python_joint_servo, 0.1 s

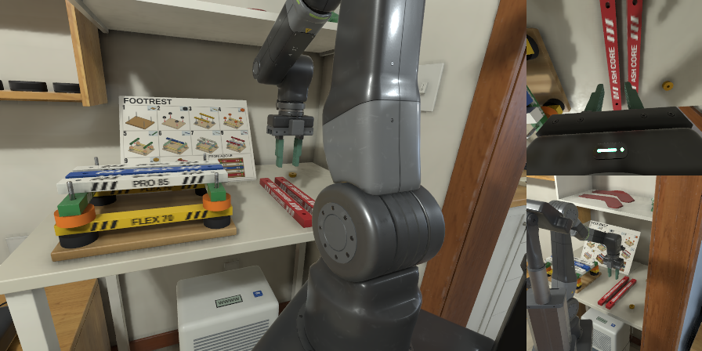R joints 33 16 103 0 61 2, 330 -251 120, 0 0 -100, -57 -82 0, 37. Torso joints 431. Base. Camera 12 324 286, 54 -79 -30, -82 -58 4
arm.servo_j([0.569, 0.276, 1.792, -0.002, 1.073, 0.041])
arm.gripper.move(0.037)
torso.move(0.431)
base.move(0.000, 0.000, 0.000)

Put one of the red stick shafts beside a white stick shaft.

arm.servo_j([0.568, 0.297, 1.812, -0.002, 1.033, 0.042])
arm.gripper.move(0.046)
